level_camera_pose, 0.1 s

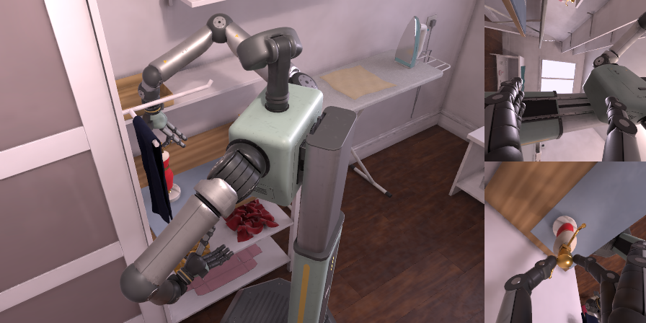R -343 977 1310, 1 100 0, 100 -1 -10, 24, tips 0 -22 145, 23 100 131, 0 20 147, -23 103 129. L -102 1139 953, 69 -30 66, -28 -95 -15, 126, tips 0 76 145, 23 -74 147, 0 -74 147, -23 -74 147. Base. Camera 2004, -1 63 77, 100 2 0
R414744577501600500600499490024t500500500i500500500m500500500r500500500 L475785488569470566472405485126t500500500i500500500m500500500r500500500 B500500500

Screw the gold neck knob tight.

R414744577501600500600499490008t500503499i500501498m500497498r500499501
